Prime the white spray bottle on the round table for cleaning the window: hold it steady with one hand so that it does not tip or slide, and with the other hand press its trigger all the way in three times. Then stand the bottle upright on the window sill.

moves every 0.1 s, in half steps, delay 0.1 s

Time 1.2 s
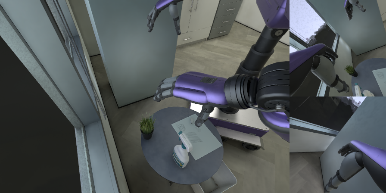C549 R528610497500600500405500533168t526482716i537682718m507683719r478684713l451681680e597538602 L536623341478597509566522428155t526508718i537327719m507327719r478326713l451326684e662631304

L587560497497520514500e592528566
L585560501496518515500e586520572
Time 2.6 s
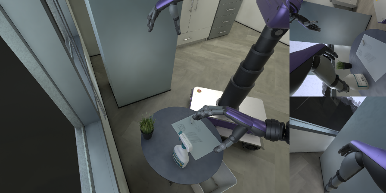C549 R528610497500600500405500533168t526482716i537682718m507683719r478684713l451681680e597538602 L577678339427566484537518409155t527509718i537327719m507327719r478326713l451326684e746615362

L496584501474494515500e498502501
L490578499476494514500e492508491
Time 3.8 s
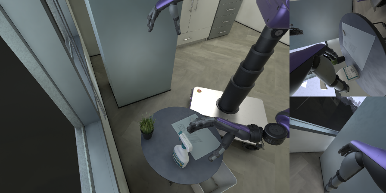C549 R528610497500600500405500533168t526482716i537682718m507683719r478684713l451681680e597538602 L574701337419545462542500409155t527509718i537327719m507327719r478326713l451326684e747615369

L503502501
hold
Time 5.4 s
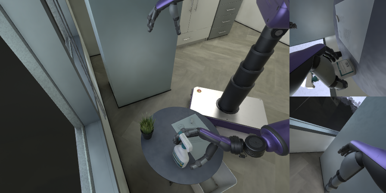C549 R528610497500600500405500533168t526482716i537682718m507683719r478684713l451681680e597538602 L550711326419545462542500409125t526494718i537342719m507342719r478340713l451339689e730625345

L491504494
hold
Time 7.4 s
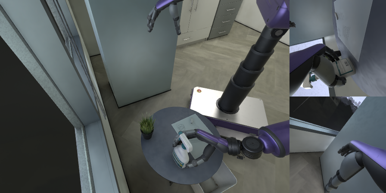C549 R528610497500600500405500533168t526482716i537682718m507683719r478684713l451681680e597538602 L548712325419545462542500409095t526478718i536357719m507356719r478363713l452360691e727627342

Ri497500500m500474499r500486502l500497501
Ri493500500m500429477r500435492l503465511 Lr500504499
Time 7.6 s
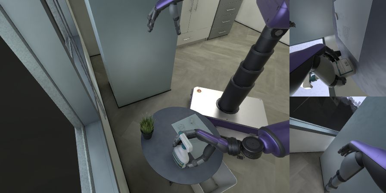C549 R528610497500600500405500533168t526482716i536682718m507681719r478683713l451681680e597538602 L548712325419545462542500409095t526478718i536357719m507356719r478364713l452360691e727627342

Ri492500499m502407438r503393446l509411496
Ri493500499m504428418r504411412l513394449
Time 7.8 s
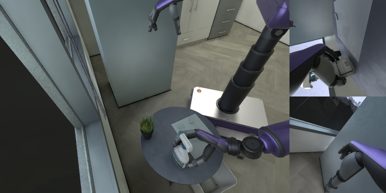C549 R528610497500600500406500533147t526482716i532682718m507628706r478637711l453657689e597538602 L548712325419545462542500409095t526478718i536357719m507356719r478364713l452360691e727627342

Rm503468439r504459418l508433419
Rr501494458l502479435
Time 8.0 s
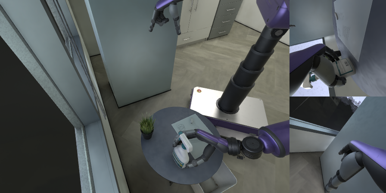C549 R528610497500600500406500533121t526481716i527677719m510579645r481571641l462572653e597538602 L548712325419545462542499409095t526478718i536357719m507356719r478364713l452360691e727627342

Rm501499493r501500488l500500475
Rm500500498r500500497l501501492
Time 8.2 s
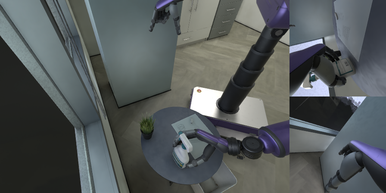C549 R528610497500600500406500533119t526481716i526677719m511576632r482570618l462567610e597538602 L548712325419545462542499409095t526478718i536357719m507356719r478364713l452360691e727627342

Rr500501498l501501495
hold
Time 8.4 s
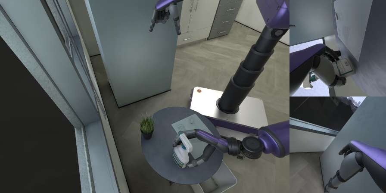C549 R528610497500600500406500533119t526481716i526677719m511576631r483570617l462567607e597538602 L548712325419545462542499409095t526478718i536357719m507356719r478364713l452360691e727627342

hold
hold
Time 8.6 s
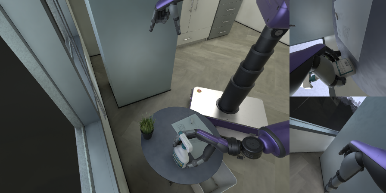C549 R528610497500600500405500533119t526481716i526677719m511576630r482570616l462568605e597538602 L548712325419545462542499409095t526478718i536357719m507356719r478364713l452360691e727627342

R516500494496498501500t500506501i500493500 L503492498501504502500
R531500492492496498500t500511501i500488500 L503482498501508502500
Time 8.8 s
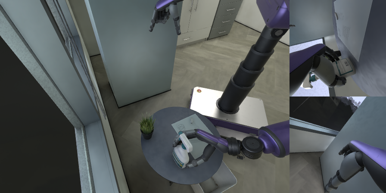C549 R528610497500600500405500533119t526482716i526677719m511576630r482570616l462568605e597538602 L548712325419545462542500409095t526478718i536357719m507357719r478364713l452360691e727627342

R552502487484494498500t500515501i500488500 L502466496500512500500e489478440
R569504481478492496500t500513501i500489500 L501450494500516500500t498463494r501501500e487468422
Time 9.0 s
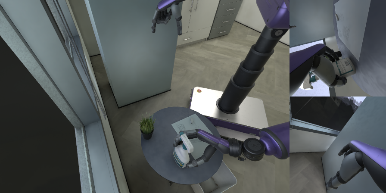C549 R532610495500600496405502531105t527490717i527667719m511576630r482570616l462568605e598539604 L548711325418545466539500408095t529478718i537357719m507357719r478365712l452360691e727626341

R587512471471488493500t500513500i500487500 L504438495500522500500t497463494r501499501e485464416
R595516463467486491500t500512500i500488500 L503434498501526502500e481466421
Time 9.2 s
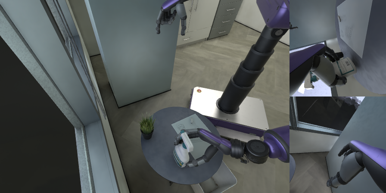C549 R540611492502599486404506527094t527499718i526661719m511576630r482570616l462568605e601542609 L548705324416546471532500405094t529478718i537357720m507357720r478366712l452360691e727622334

R595520456465488490500t500511500i500488500 L502436503501526502500r499500500e477480441
R587524447463488488500t500511500i500488500 L501440509499526503500e475496462
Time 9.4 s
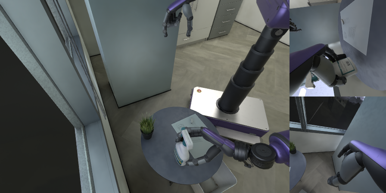C549 R550613487505597474403511521081t527507718i527652719m511576630r482570616l462568605e605549615 L549698325413546480522500402094t528477718i537358720m507356720r479365713l452360691e727618327

R576532437464488486500t500510500i500488500 L504446517498528501500t497465494m501514497r500501500e472506473
R563534429463488484500t500510500i500489500 L503450522498528501500e468510478
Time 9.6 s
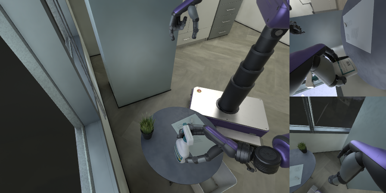C549 R560615480510592462402516515070t527514718i527644719m511576630r482570616l462568605e610557620 L549692327412546490511500401093t528477718i537358720m507356720r478366713l452360691e726617324

R551536418463488484500t500510500i500495500 L501454531499526503500e463502467
R538538412463490484500t500510500i500496500 L501458538499526503500r500498500
